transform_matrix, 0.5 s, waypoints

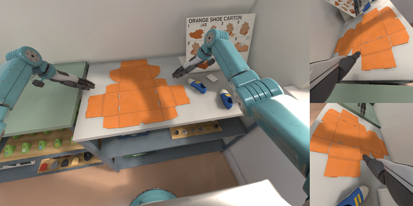R 623 -292 873, -18 -23 -96, 58 76 -29, 28, tips 55 104 74, 26 141 100, 4 153 102. L 621 302 867, -15 21 -97, -55 79 26, 28, tips 56 -104 75, 26 -141 101, 4 -153 102. Base. Head -10 52. Camera 152 -13 1330, 61 -11 -79, -17 -99 0
right matrix: -0.793 0.583 -0.177 0.623 0.610 0.760 -0.226 -0.292 0.002 -0.287 -0.958 0.873; gripper: 0.028; thumb: 0.055 0.104 0.074; index: 0.026 0.141 0.100; middle: 0.004 0.153 0.102
left matrix: -0.820 -0.553 -0.148 0.621 -0.573 0.792 0.212 0.302 0.000 0.259 -0.966 0.867; gripper: 0.028; thumb: 0.056 -0.104 0.075; index: 0.026 -0.141 0.101; middle: 0.004 -0.153 0.102
base: 0.000 0.000 0.000
head: -0.173 0.908

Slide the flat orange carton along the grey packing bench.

right matrix: -0.823 0.547 -0.150 0.623 0.567 0.795 -0.213 -0.307 0.003 -0.261 -0.965 0.866; gripper: 0.029; thumb: 0.055 0.104 0.075; index: 0.026 0.144 0.097
left gripper: 0.029; thumb: 0.055 -0.104 0.075; index: 0.026 -0.144 0.097
head: -0.171 0.908
